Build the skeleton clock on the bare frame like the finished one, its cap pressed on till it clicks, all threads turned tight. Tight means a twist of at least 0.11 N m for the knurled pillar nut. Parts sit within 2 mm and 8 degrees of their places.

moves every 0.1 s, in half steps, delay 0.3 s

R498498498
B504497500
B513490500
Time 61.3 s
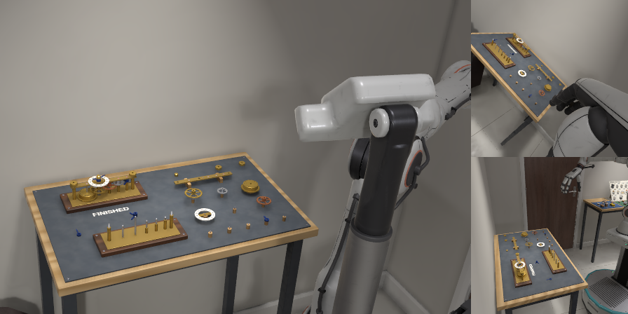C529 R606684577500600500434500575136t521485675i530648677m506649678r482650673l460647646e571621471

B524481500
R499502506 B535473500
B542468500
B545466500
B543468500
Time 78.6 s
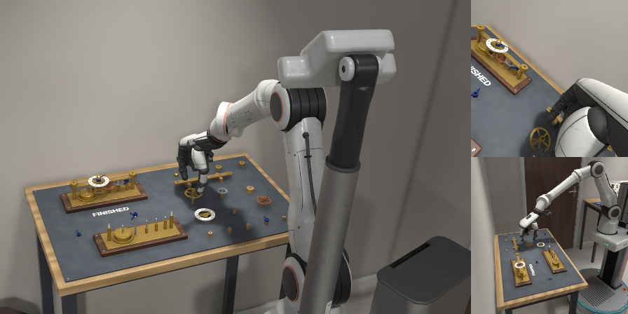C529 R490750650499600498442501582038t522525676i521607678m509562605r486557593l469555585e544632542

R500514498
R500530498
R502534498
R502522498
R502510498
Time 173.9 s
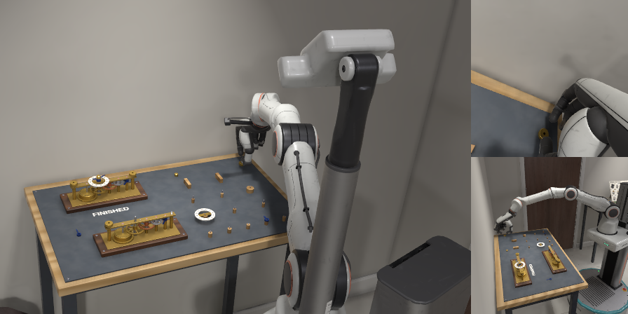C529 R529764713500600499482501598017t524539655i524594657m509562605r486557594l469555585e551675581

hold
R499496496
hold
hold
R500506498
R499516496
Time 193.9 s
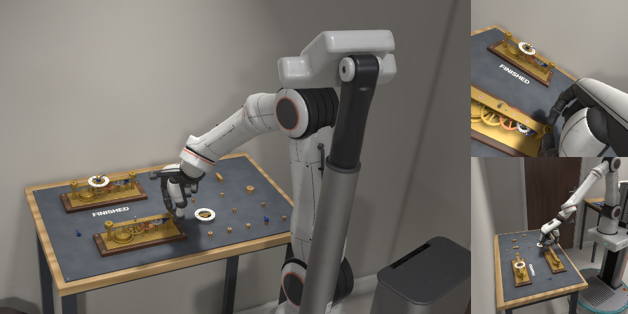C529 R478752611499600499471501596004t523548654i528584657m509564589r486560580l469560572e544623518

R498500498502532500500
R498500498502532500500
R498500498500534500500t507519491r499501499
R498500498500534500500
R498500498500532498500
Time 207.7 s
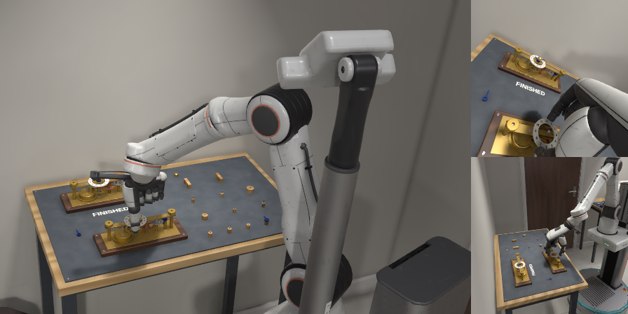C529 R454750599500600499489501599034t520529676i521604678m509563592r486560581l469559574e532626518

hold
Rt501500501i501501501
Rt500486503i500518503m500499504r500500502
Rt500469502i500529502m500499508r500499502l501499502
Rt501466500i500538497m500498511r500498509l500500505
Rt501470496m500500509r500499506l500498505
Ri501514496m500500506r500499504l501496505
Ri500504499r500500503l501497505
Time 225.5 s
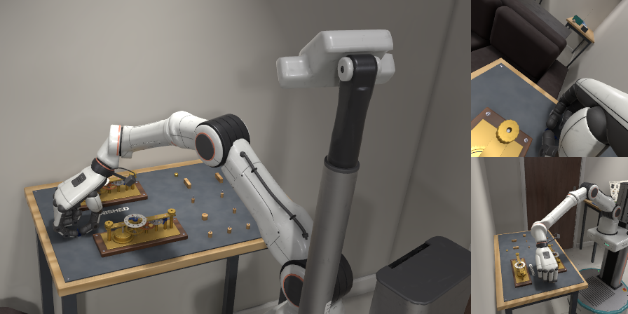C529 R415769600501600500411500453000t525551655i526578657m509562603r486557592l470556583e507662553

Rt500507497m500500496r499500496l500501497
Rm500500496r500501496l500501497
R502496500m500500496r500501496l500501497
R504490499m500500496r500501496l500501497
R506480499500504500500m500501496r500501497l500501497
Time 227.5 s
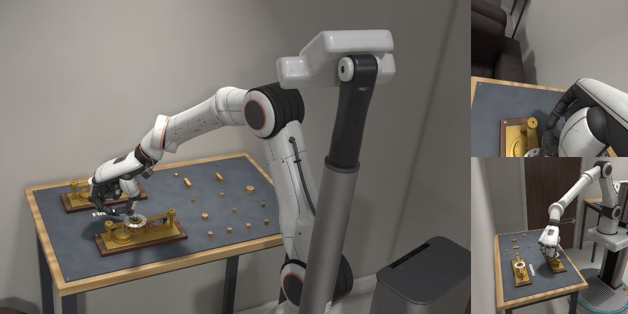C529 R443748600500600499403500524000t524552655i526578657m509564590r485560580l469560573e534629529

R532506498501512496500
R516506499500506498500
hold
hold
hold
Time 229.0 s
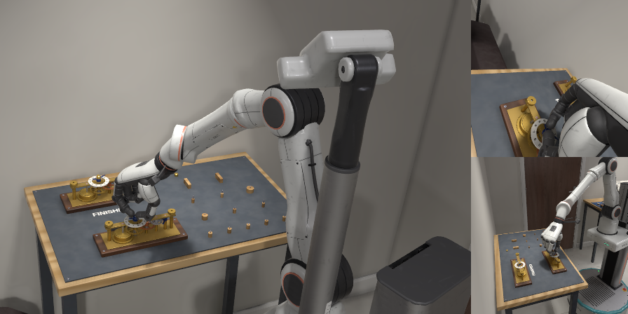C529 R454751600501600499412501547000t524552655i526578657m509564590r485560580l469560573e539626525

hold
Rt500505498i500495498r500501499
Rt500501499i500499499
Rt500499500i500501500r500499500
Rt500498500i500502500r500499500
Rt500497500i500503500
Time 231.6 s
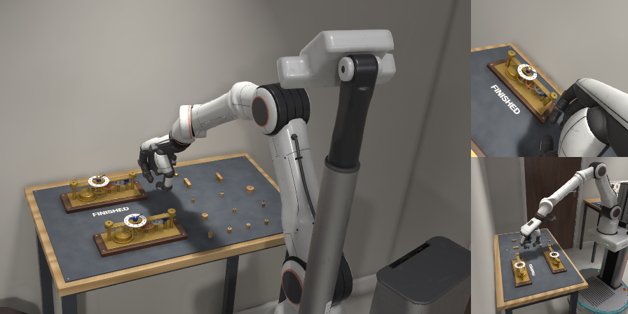C529 R464749642500600498439501579011t524544655i525590657m509562605r486557594l469555584e535635542

R526524601504532499500
R526528599504530499500
R524530587504528499500
R519530574504524499500
R515528552504516499500
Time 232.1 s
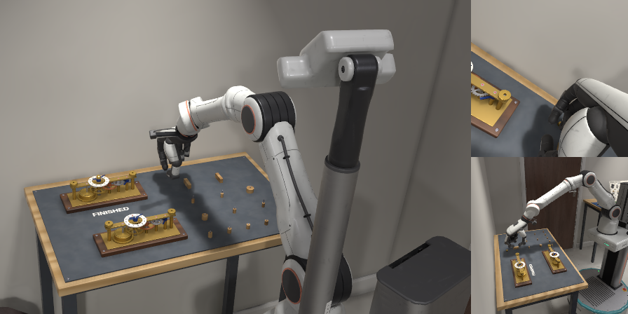C529 R471755670500600498464502593011t524544655i525590657m509562605r486557594l469555584e531648557

R509524529504510499500
R502512512
hold
R500498498
hold
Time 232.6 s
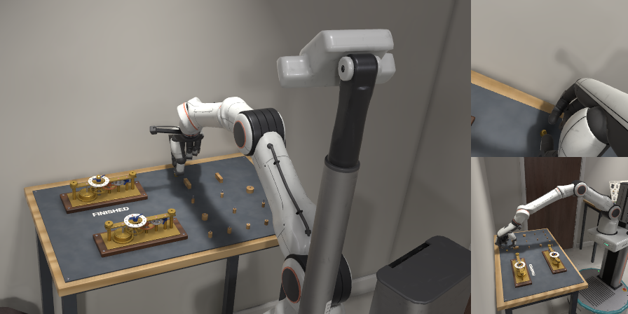C529 R475763687499600498482502598011t524544655i525590657m509562605r486557594l469555584e528663568

R502502498
R502508498
R502516498
R500518498
R500512498
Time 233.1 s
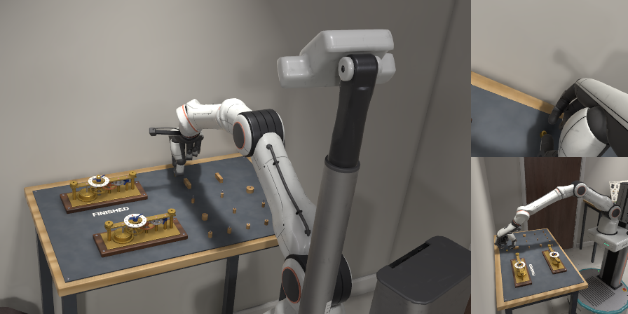C529 R475764688500600500482500598011t524544655i525590657m509562605r486557594l469555584e528663568

R500504498
hold
R502498498
hold
hold
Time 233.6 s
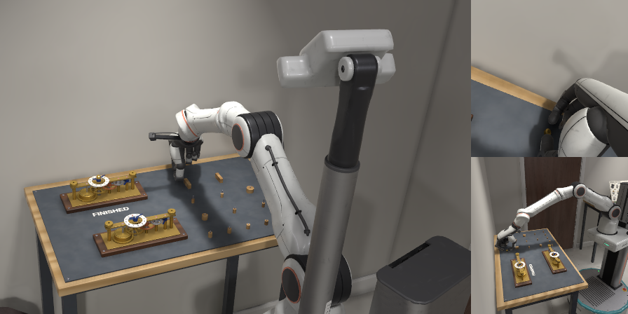C529 R475768688500600499482500598011t524544655i525590657m509562605r486557594l469555584e527665569

Ri500499499
Rt500505500i500494500
hold
Ri500495500
Rt500503500i501494499
Ri501494500
Rt500503500i501495500
Rt500504500i500495500
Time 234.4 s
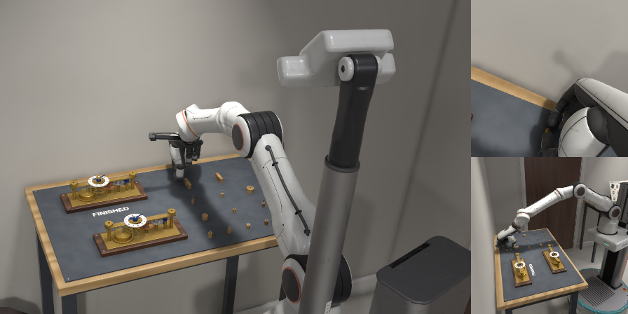C529 R475768688500600499482500598003t524548655i525584657m509562605r486557594l469555584e527665569

Rt500504500i500495500
Rt500500499i500499499
Rt501503498i501496497m500500498r500501498l501501499
Rt501507496i501493495m500499495r500500496l501501496
Rt502509496i502491495r500500496
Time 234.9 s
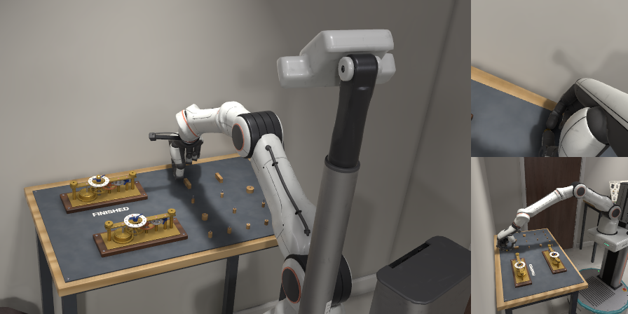C529 R475768688500600500482500598000t524551655i526578658m509561605r486557594l469555584e527665569

Rm500500495r500500496l501501496
Rt502510495m500500495r500500496l501501497
Rr500500496l501501497
Ri501491495m500500496r500501496l500501497
Rm500500496r500501496l500501497
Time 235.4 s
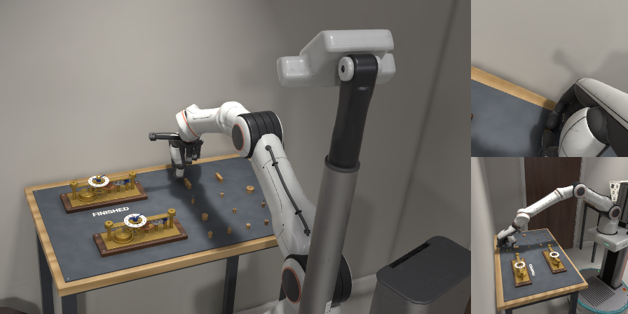C529 R475768688500600499482500598000t524551655i527578657m509561600r486557589l470556580e527665569

R502492498
R502484498m500501496r500501496l500501497
R498474486500496500500
R492472469500492500500
R488470447500486500500m500502498r499502498l500501499
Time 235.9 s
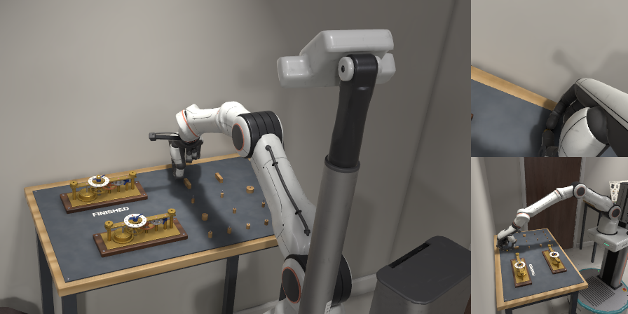C529 R475767688500600499482500598000t525551655i526578657m509561593r486558583l470558575e527664569

R483468428500480500500
R481468416500476500500
R479468406498472500500
R476470401498470500500
R476470399498470500500
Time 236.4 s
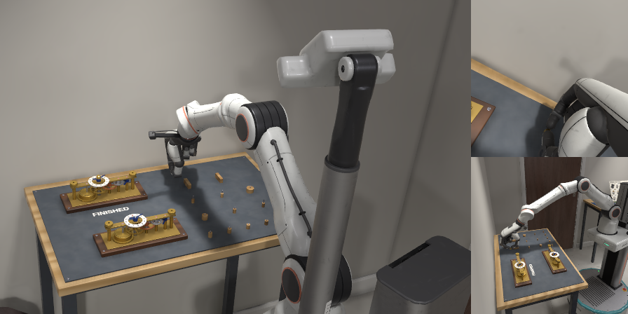C529 R473760678500600500472500596000t525551655i526578657m509564589r486560580l469560573e529654562

R476474401496472501500
R476474399496472501500
R476476403496472501500
R476476401496470501500
R476478401496470501500
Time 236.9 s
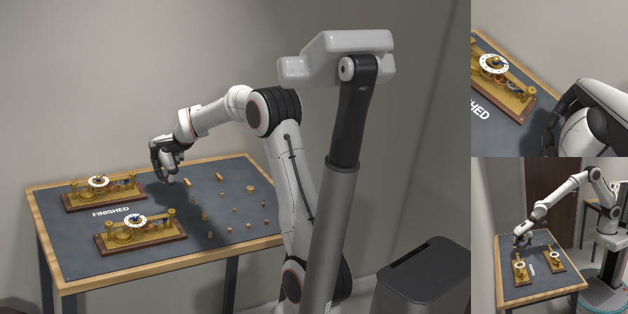C529 R466753651500600501448499585000t525551655i526578657m509564589r486560580l469560572e533638546

R476478399496472501500
R476480401496472501500
R476484403496472501500
R480490410496474501500
R482496424498478500500
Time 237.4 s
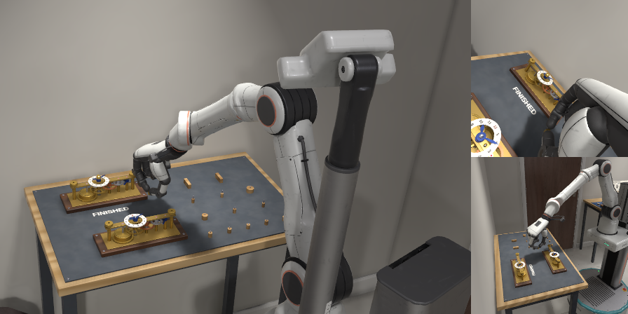C529 R460747625500600501427499569000t525551655i526578657m509564589r486560580l469560572e538629532

R486502444498484500500
R491510459496490501500
R496510478
R501504492498498500500
hold
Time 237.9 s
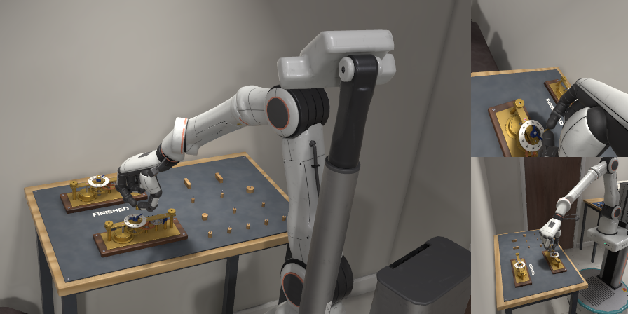C529 R455745603500600501414500551000t525551655i526578657m509564589r486560580l469560572e541625522

R502498500498500500500t500510495r500501499
hold
hold
R502500500
R500504498498500498500
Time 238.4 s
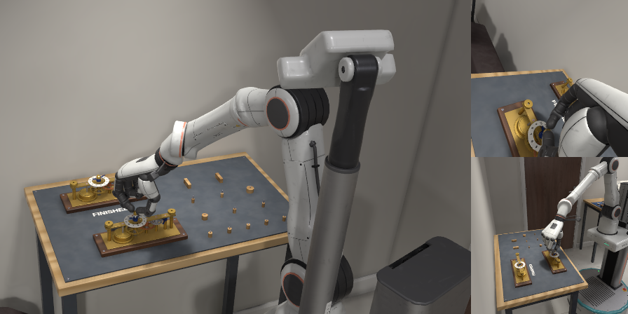C529 R454746600500600500413500550000t524551655i526578657m509564589r486560580l469560572e541625522

R500506498
R500506500
R502502500
R502502500
R502502500
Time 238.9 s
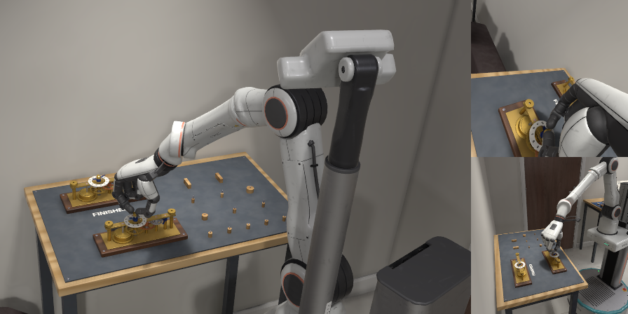C529 R454748600501600498413502550000t524551655i526578657m509564589r486561579l469560572e540625523

hold
hold
R502496500t501507497i501493497
Rt500502499i500498499
R502494500t500499500i500501500
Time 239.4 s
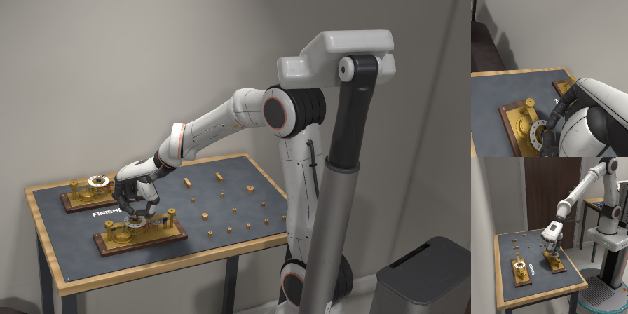C529 R454749600501600498413502550000t524551655i526578657m509564589r486561579l469560572e539626524

R502492500t500498500i500502500
R502486500t500497500i500503500
R504480499t500494500i499508500m500499505r500498503l500499502
R510472500502500502500t501494500i499509500m500498510r500497509l501497507
R514468499t501497500m500497511r500499507l500498505
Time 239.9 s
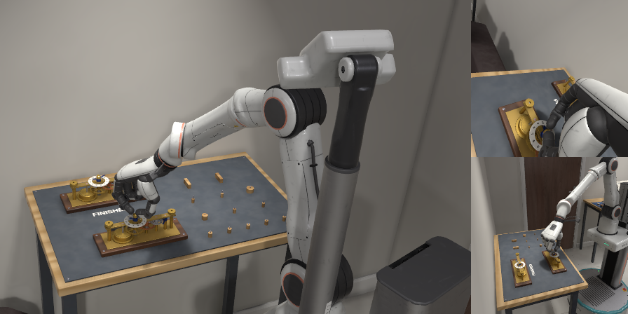C529 R454748600501600498413502550000t524550655i526579657m509564589r486561579l469560572e540625523

R512474500m499500509r500499504l501498507
R506484499i500501499m499500506r500500503l500500504
R502494500l500500502
Rm500500503r500500503l500500502
Rr500500503
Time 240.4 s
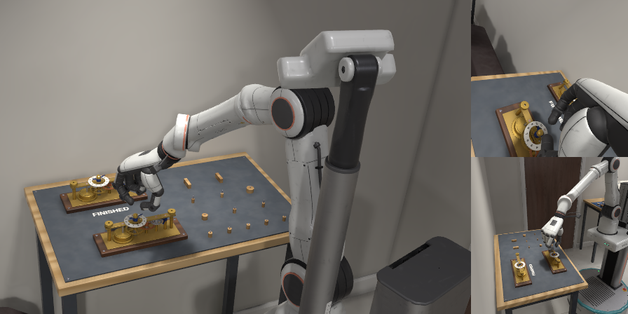C529 R456741600500600499413500550009t524544655i525589657m509561601r486558587l469557579e543624520

Rr500500503
Ri500500501l501499501
Rt517507503i499510507m500502505r500500503l501499501
Rt549531498i498551512m498516545r499499523l501496508
Rt564555482i503587499m495576573r494534568l496509541
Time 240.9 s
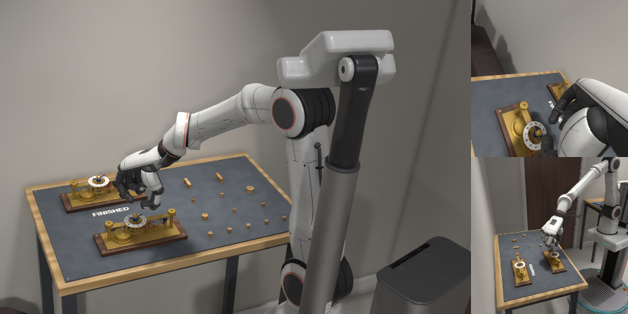C529 R456741600500600499413501550010t524544655i525589656m509561605r486558592l469557583e543624520

Rt549573462i508589479m497639540r489607568l482559563
Rt511573451i511554476m500636490r490646516l470610533
Rt489549465i510521485l477599499
Rt486522485i506509493m501515488r501532483l494558475
Rt496500502i499492509m500489508r501500499l500516487
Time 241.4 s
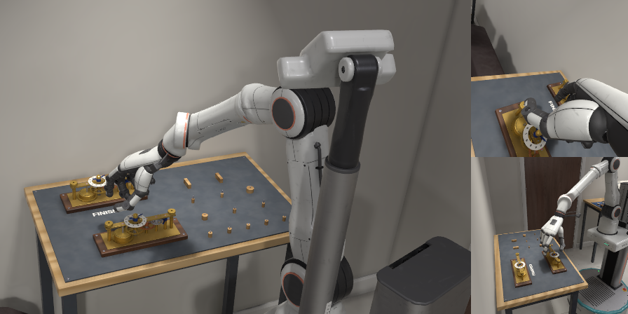C529 R456741600500600499413501550039t593597640i527675660m504639680r480595664l464567630e543624520

Rt495479515i488448533m499434530r501469518l502495504
Rt483459519i487401538m500374502r505403514l509442522
Rt466443510i493390519m503371449r509369466l521395495
Rt456442494i499428501m504423434r509401431l522403453
Rt469462489r505462441l506448440
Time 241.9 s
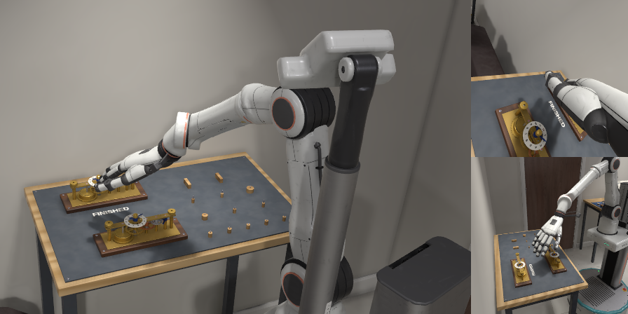C529 R456741600500600499413501550026t583639613i531682659m506691666r476689653l443668628e543624520

Rt484480495l506489466
Rt494494497i500499500m500499497r500499491l505500492
Rt495495498i501494498m500500493r500501493l502501496
R502502498i501494498
R502506498
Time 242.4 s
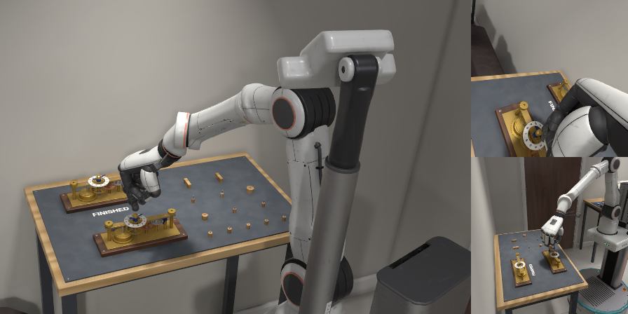C529 R456741600500600499413501550000t535568616i524574678m509562613r486557601l466554589e543624520

R502506500i500497499
R502504500i500497499
hold
Ri500499500
hold
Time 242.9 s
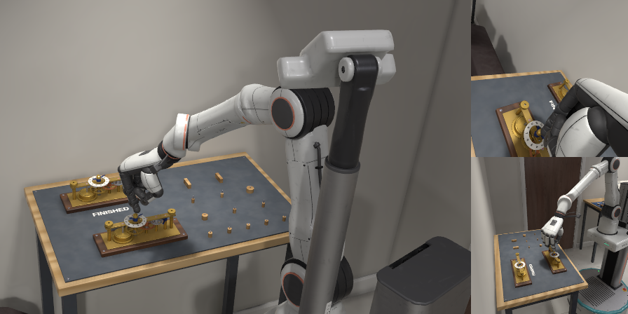C529 R456742600500600499413501550000t530563614i524568676m509562606r486557594l468555585e543624520

Ri500499500
Ri500503501
R502502500
R502508500
R502512498i499503501
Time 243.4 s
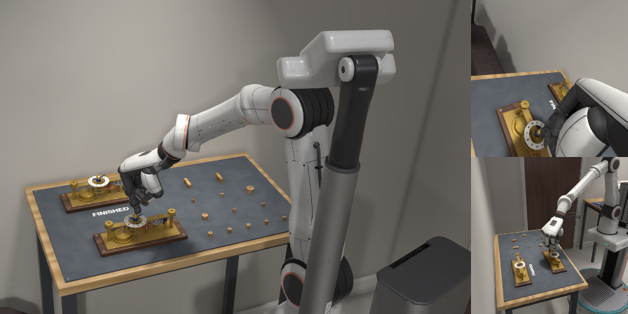C529 R456742600500600499413501550000t530563614i525566676m509562606r486557594l468555585e543624520

R502518498i499504501
R504524497i499505502
R504530497i499506502
R505534495
R505536495i498510503
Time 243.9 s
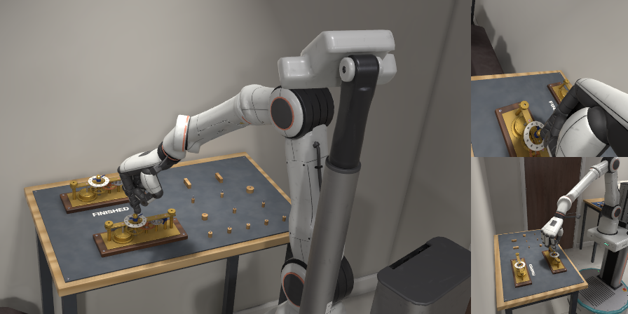C529 R455742601499600499413500550000t530562614i525564675m509562606r486557594l468555585e542624521

R505542495i498511504
R507546493i497514505
R509548492i497516506
R508550490i496518506
R509552492i496519506
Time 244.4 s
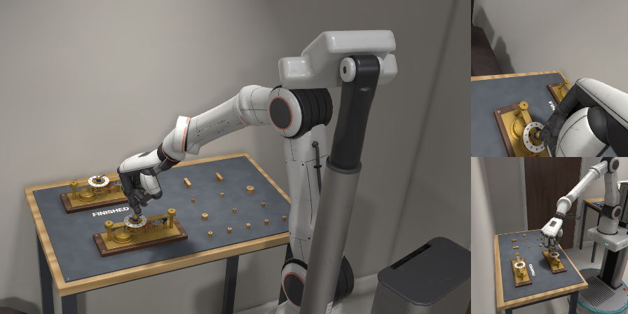C529 R455743601498600500413499550000t530563614i526559673m509562606r486558594l468555585e542624522

Ri496521506
Ri496522507
R507554493i496521506
hold
Ri496522506
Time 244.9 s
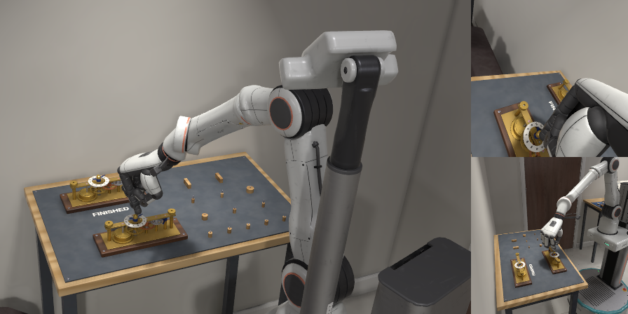C529 R455743601498600499413499550000t530562614i526560674m509562606r486558594l468555585e542624522

hold
R505546493i496522506
R505538493i496523506
R505524495i496524506
R503512495i495525506
R502500498i495525506
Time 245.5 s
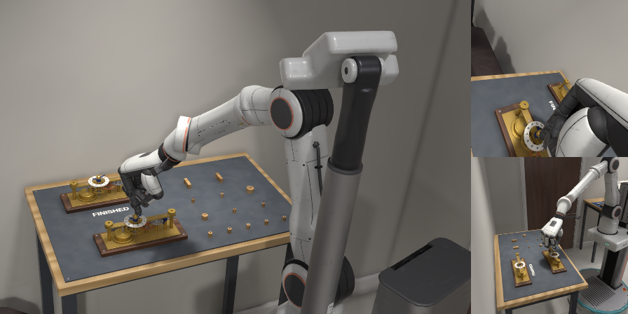C529 R455743601498600499413499550000t529561614i526561674m509562606r486558594l468555585e542624522

R500492500i495526506
R500478500i497514503
R502460500i501496499
R508442490i502488498
R520428478i501491498
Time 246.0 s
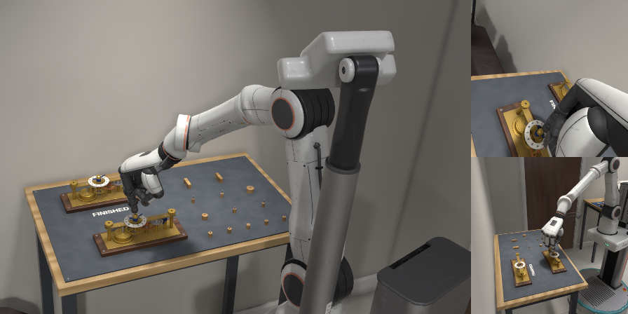C529 R456742600500600499413501550000t530563614i522586681m509562606r486558594l468555585e543624520

R538424463i501491497
R554430448i501493498
R562444438
R562454438
R552466448
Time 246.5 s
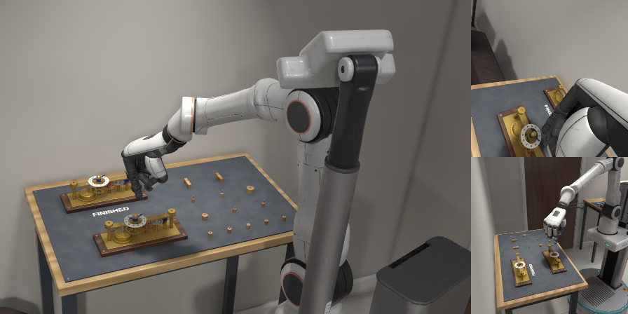C529 R460726596500600500413500550000t530563614i524573678m509562606r486558594l468555585e551621510

R538480463
R524490477
hold
R502500498
R500502500
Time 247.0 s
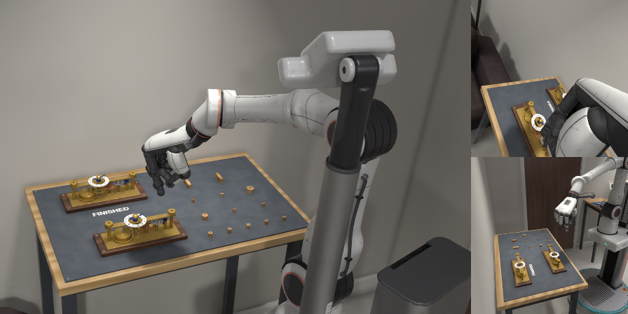C529 R474715581499600500413499550000t530563614i524568677m509562606r486557594l468555585e567620490

hold
hold
Ri500501500
Rt500500513i499514504m500499507r500499502
Rt497488542i499538507m498506533r499497520l501497509
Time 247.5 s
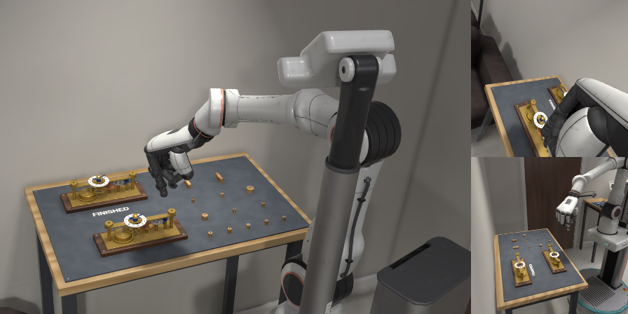C529 R475714580500600499413500550000t530563614i524568677m509562606r486557594l468555585e566620490

Rt494454560i503564503m497539562r498515556l500503541
Rt493430546i505561497m498574560r496559574l495540566
Rt495439519i504535496m499568535r497592553l489580553
Rt498464499i503518495m499541508l492583518
Rt499486497i502507498m500522500l498548495
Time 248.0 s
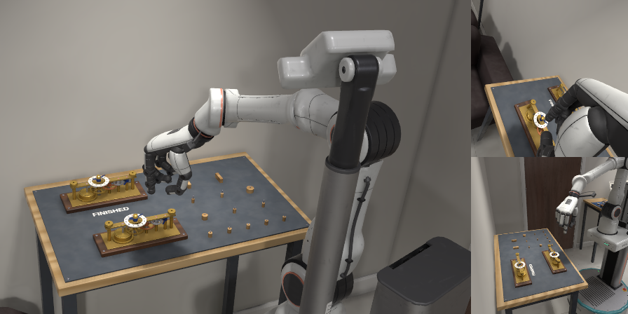C529 R475714580500600499413501550044t525536669i525620683m507583658r485561637l471553614e566620490

Rr500511498l501519492
Rm500508500l501508496
hold
hold
Rl500502499
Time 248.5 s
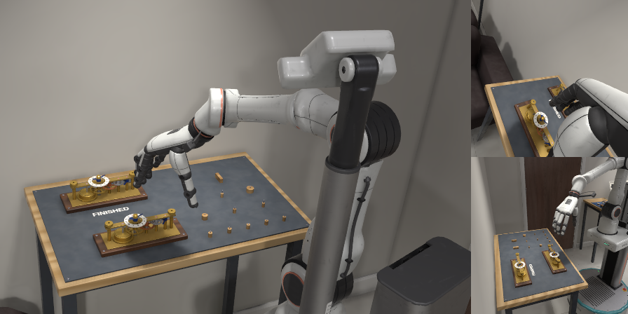C529 R475714580500600499413501550136t521484675i530648677m506649678r482649673l460644647e566620490

hold
hold
hold
hold
hold
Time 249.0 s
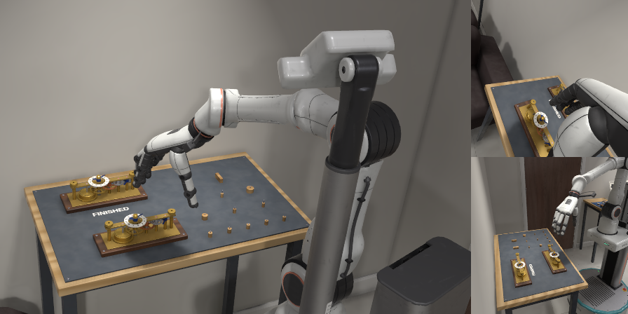C529 R475714580500600499413501550136t521484675i530648677m506649678r482650673l460647646e566620490

hold
hold
hold
hold
hold
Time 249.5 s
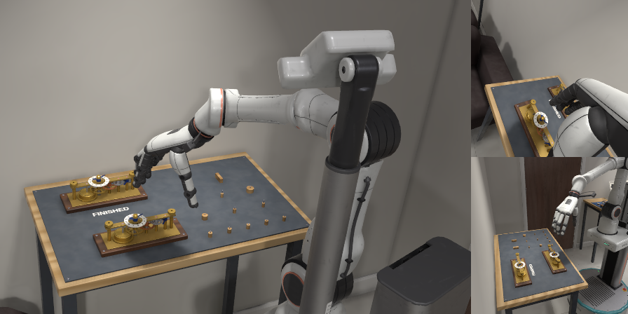C529 R475714580500600499413501550136t521484675i530648677m506649678r482650673l460647646e566620490

done
